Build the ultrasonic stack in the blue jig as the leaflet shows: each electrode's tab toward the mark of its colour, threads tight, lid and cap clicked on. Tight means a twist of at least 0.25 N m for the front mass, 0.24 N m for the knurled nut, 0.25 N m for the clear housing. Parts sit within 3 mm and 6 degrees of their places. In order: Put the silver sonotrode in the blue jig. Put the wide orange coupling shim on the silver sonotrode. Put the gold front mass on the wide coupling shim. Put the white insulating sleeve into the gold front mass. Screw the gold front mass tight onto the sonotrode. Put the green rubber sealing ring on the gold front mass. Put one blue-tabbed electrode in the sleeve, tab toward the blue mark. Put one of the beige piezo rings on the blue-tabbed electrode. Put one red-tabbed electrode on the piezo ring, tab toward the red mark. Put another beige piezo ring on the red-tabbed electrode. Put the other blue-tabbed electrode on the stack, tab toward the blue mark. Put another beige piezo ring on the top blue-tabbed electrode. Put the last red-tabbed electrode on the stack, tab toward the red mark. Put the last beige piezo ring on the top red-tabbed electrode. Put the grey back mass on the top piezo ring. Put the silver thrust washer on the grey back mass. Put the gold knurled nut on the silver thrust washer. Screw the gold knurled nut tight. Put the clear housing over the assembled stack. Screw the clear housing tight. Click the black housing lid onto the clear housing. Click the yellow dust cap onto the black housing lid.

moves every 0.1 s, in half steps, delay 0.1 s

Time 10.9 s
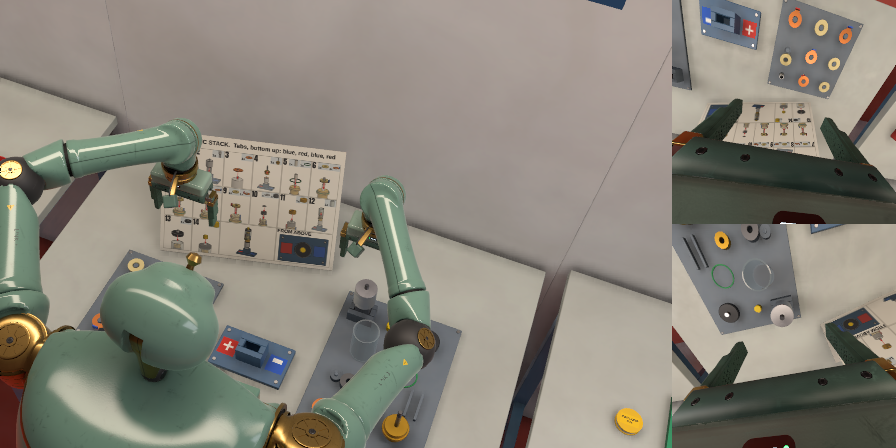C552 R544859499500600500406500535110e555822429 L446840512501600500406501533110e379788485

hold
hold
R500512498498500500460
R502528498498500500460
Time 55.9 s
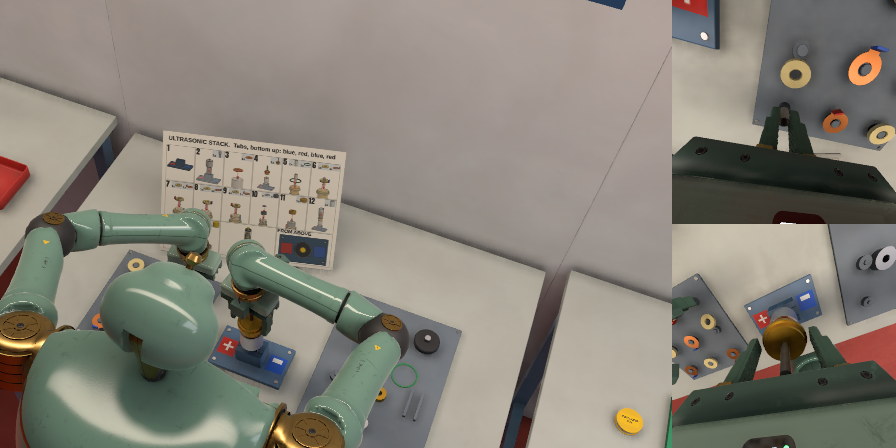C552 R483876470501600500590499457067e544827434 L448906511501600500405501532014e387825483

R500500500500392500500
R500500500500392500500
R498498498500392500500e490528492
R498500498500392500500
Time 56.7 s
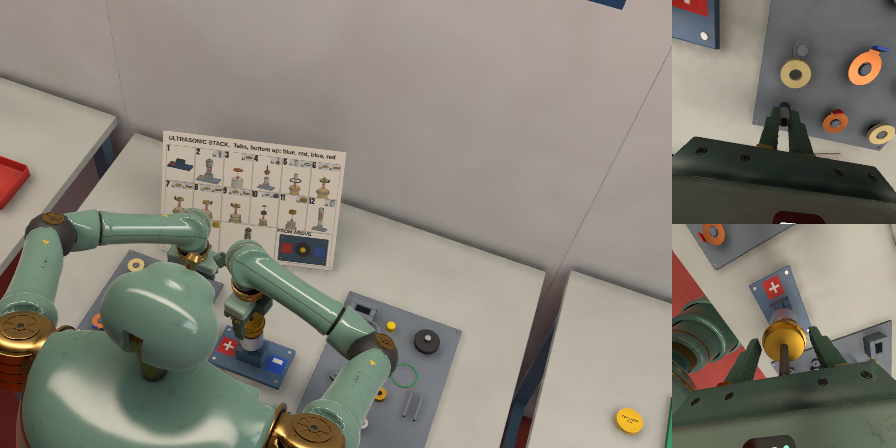C552 R483876470502600500544499590067e540838431 L448905511501600500405501532014e387825483

R498500498500528500500
R500498500500576500500
R500498498500604500500
R500500498500610500494e510476508
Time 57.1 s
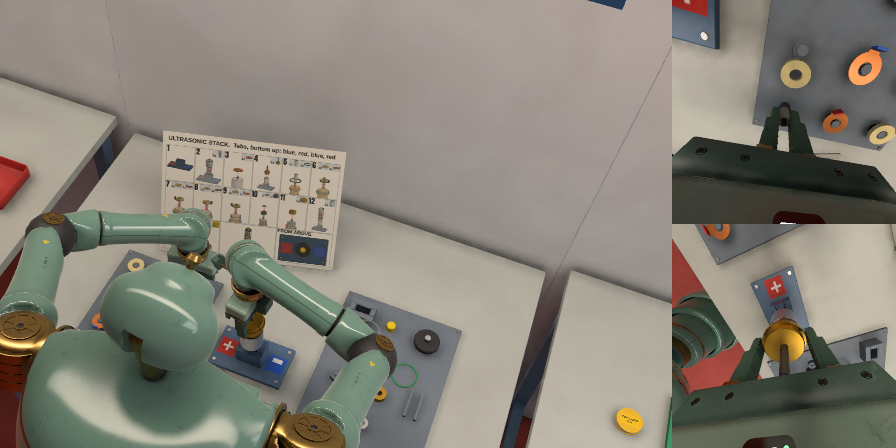C552 R483876470502600500554499584057e541837431 L448906511501600500405501532014e387825483

R498500498500608500500
R498500498500608500500
R498500498500608500500
R498500498500608500500e507478508
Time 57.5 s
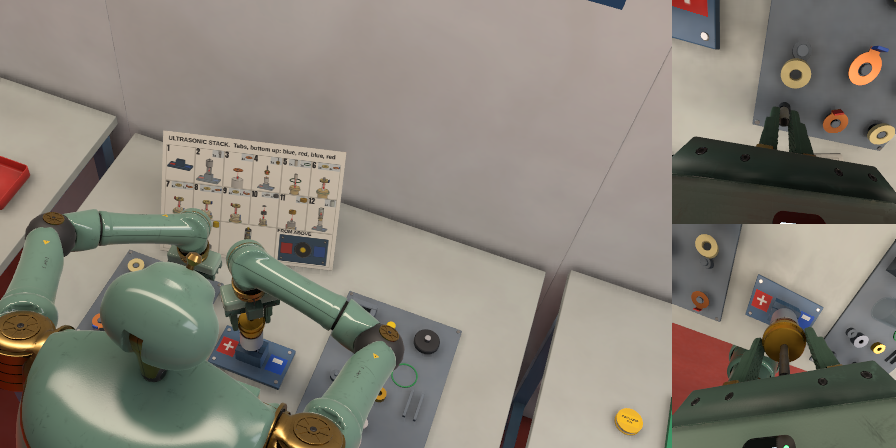C552 R483877470502600500598498521057e543831433 L448906511501600500405501532014e387825483

R498500500500608500500
R498500500500608500500
R500500500500608500500
R500500498500608500500e505478505
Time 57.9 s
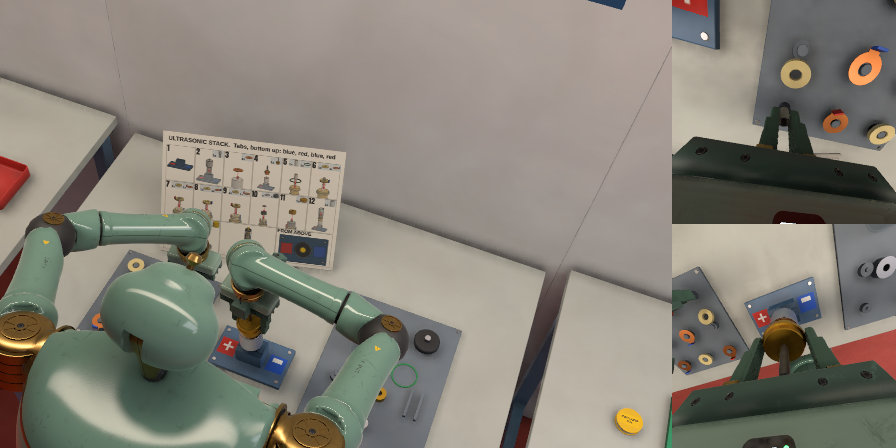C552 R483877470501600500584499446057e545826434 L448905511501600500405501532014e387825483

R500500498500608498500
R498500498500608498500
R498500500498608500500
R498500500498608500500e501478506
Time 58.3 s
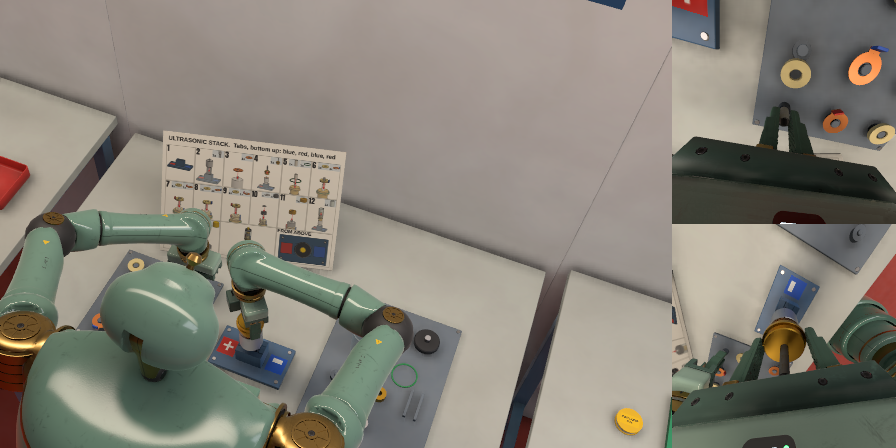C552 R483877470502600501522501402057e546821436 L448906511501600500405501532014e387825483

R498500498500608500500
R498500498500610500500
R498500498500610500500
R498500500500608500500
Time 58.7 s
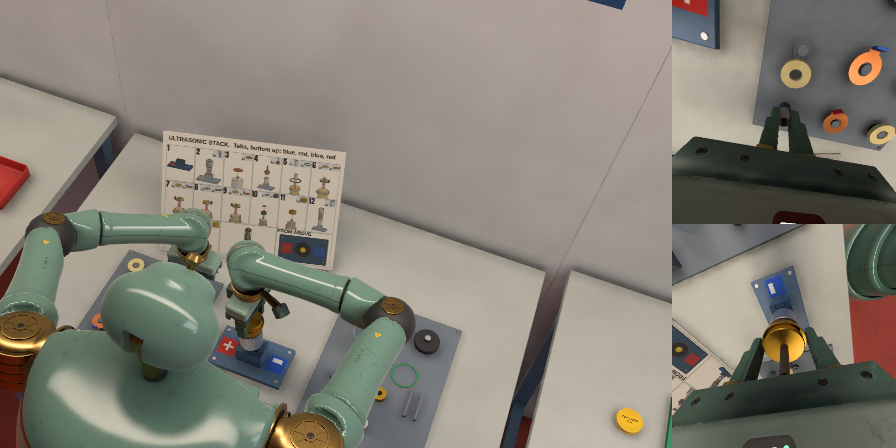C552 R483877470502600501446502416057e546815437 L448906511501600500405501532014e387825483

R498500500500608500500e499480504
R500500500500608500500
R500500498500608500500
R500500498502608500500
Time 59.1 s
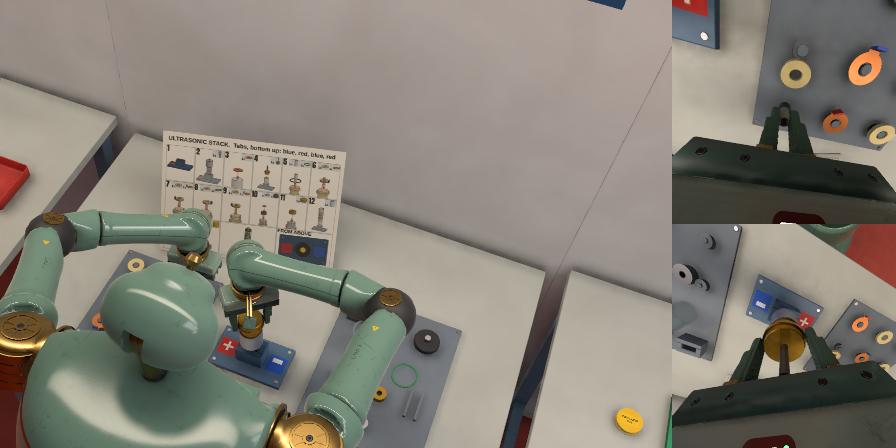C552 R483877470502600500402502478057e545810438 L448906511501600500405501532014e387825483

R498500500502608500500
R500500500500608500500
R500500500500608500500e493478505
R500500500500606498500
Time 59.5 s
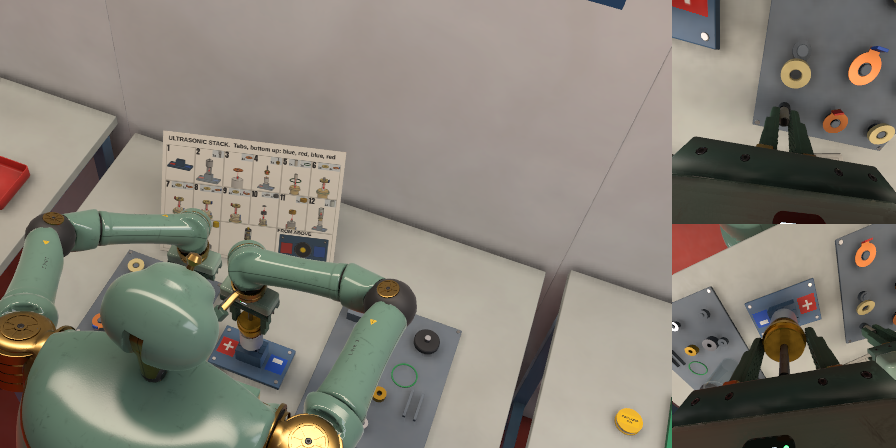C552 R483877470501600500415501553057e545804439 L448905511501600500405501532014e387825483

R500500498500574498500
R500500498
R500500498500506500500
hold
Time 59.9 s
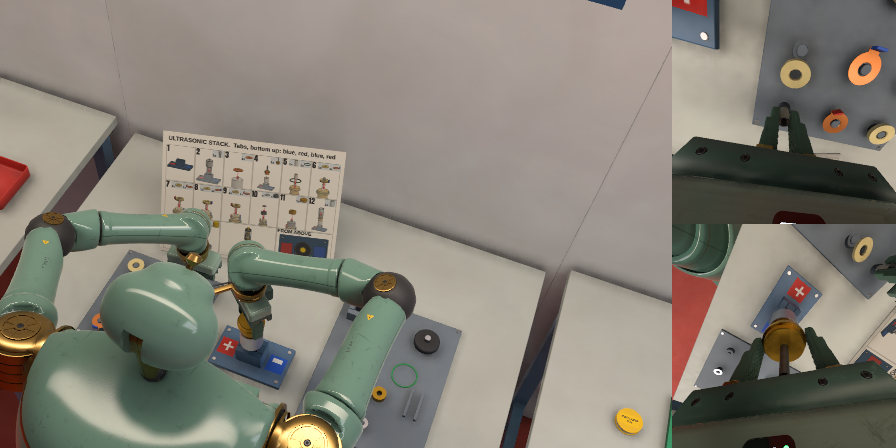C552 R483877470502600501453500588057e544800440 L448906511501600500405501532014e387825483

hold
R500500500498500500514
R500500500498500500510
hold
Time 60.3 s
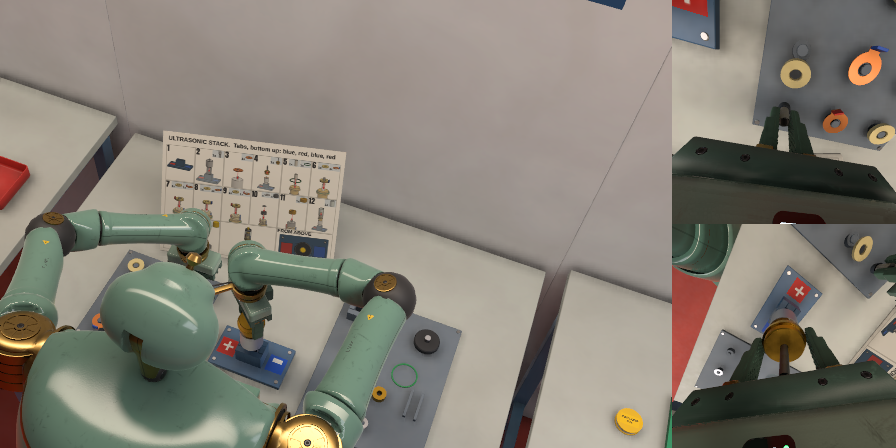C552 R483877470501600501454500589059e544800440 L448906511501600500405501532014e387825483

hold
R498498498500496500500
R498498498500462500500
R500498498500420500500
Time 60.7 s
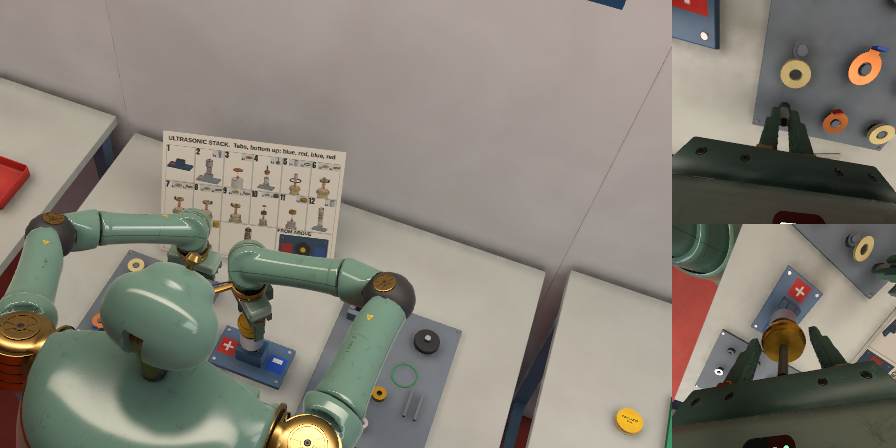C552 R483877470502600500453501588067e544800440 L448906511501600500405501532014e387825483

R502500500500394500500
R500500500500388500500
R498500500500386500500e505536495
R498500498500386500500
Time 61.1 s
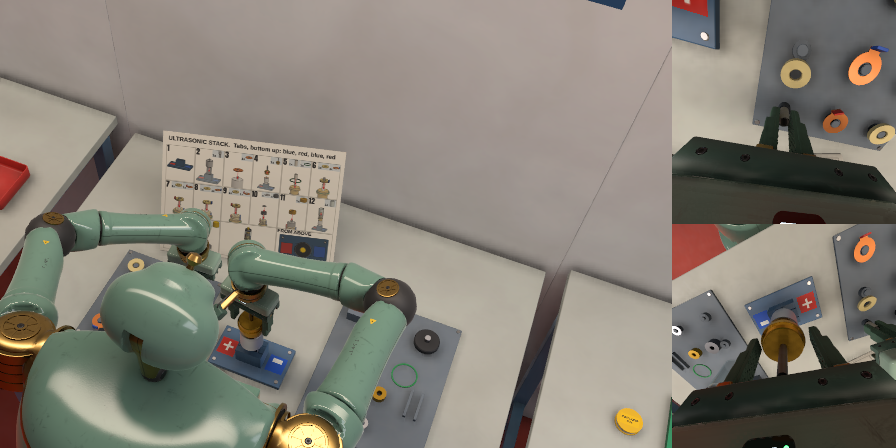C552 R483877470502600500408501540067e545805439 L448906511501600500405501532014e387825483

R500500498498388500500
R500498500498388500500
R500498500500386500500
R500500500500386502500
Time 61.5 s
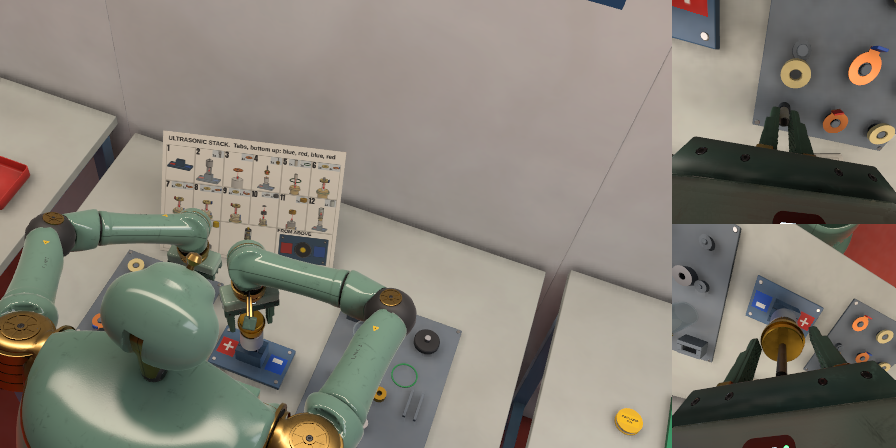C552 R483877470502600500408502460067e546811438 L448905511501600500405501532014e387825483

R500500500500388502500
R500500498500388500500e497532493
R500500498500386500500
R500500498500386500500
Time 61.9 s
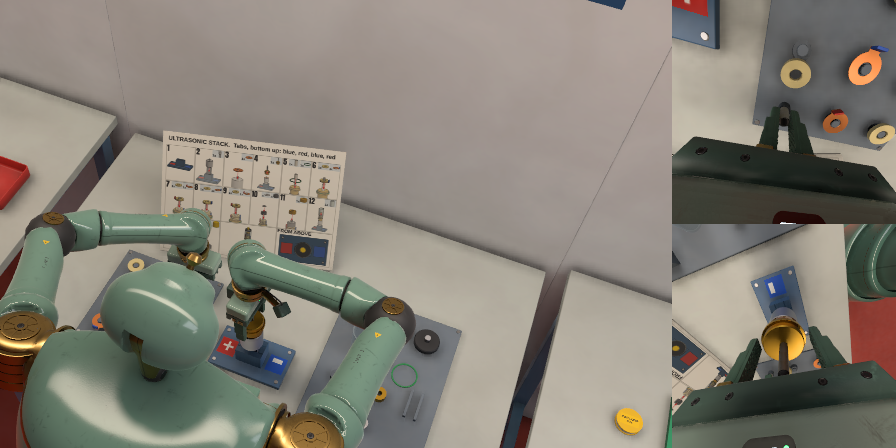C552 R483877470501600500466501406067e546817437 L448906511501600500405501532014e387825483

R500500500500388500500
R498498500500388500500e495528495
R498498500500386500500
R500500498500386500500
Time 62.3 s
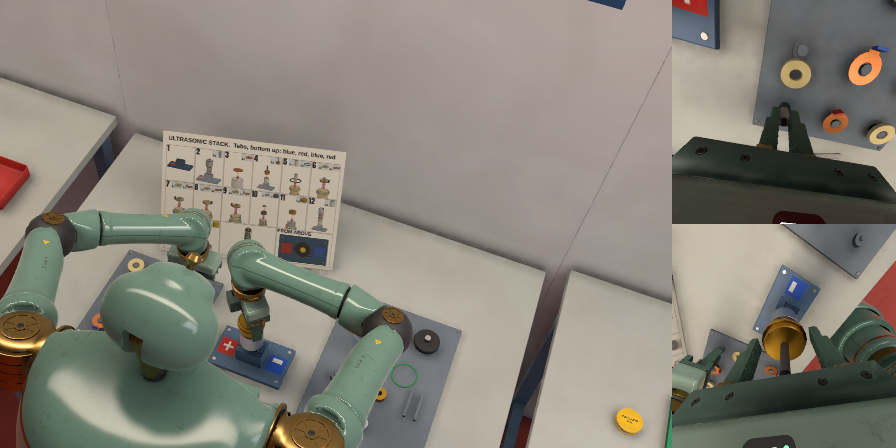C552 R483877470501600500546499411067e545823435 L448906511501600500405501532014e387825483

R500500498500386500500
R500500500500388500500e492530490
R500500500500388500500
R500500500500388500500
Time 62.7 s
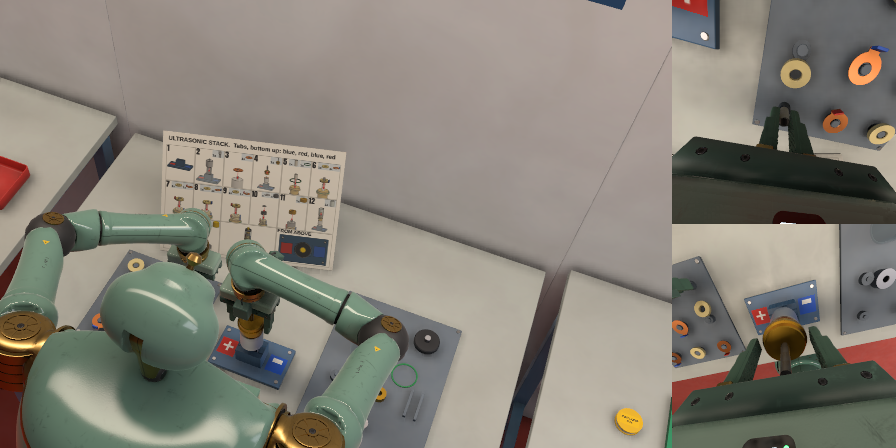C552 R483877470502600500596498473067e544828434 L448905511501600500405501532014e387825483

R500500498500386500500
R500498500500386500500e490530492
R498498498500386502500
R498500498500390502500
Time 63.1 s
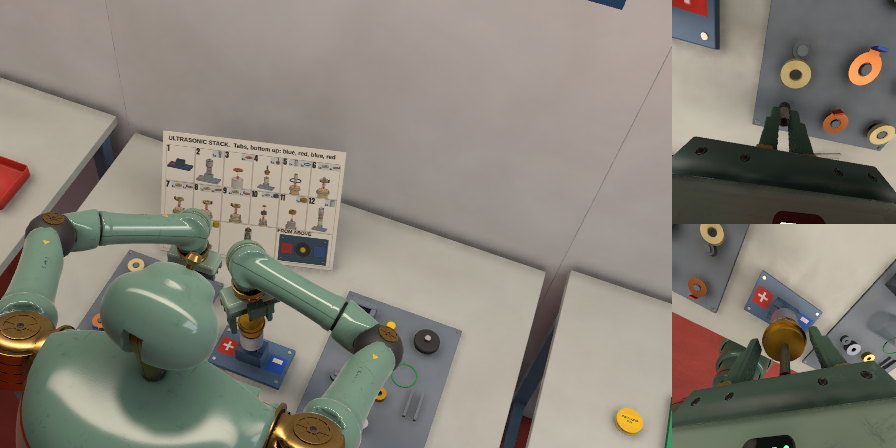C552 R483877470502600500585498552067e542834432 L448906511501600500405501532014e387825483

R500500500500424500500
R500500500500468498500
hold
R500498498500500500500
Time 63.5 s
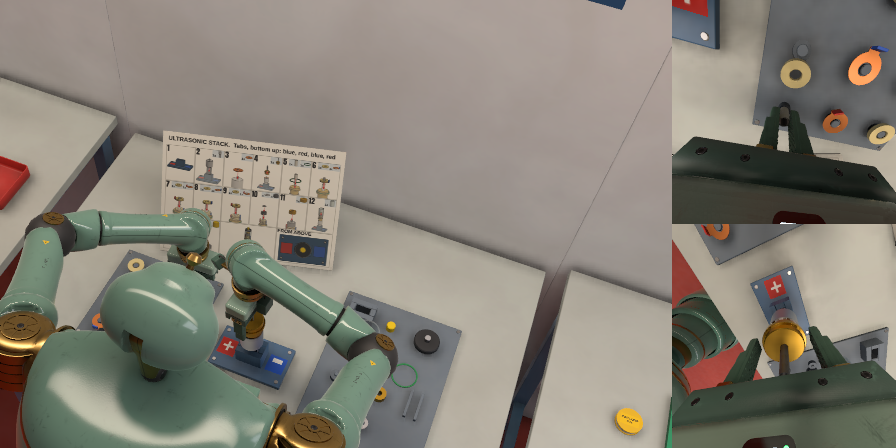C552 R483877470502600500546499589067e541838431 L448905511501600500405501532014e387825483

hold
R500500500500500500480
R500500500
hold
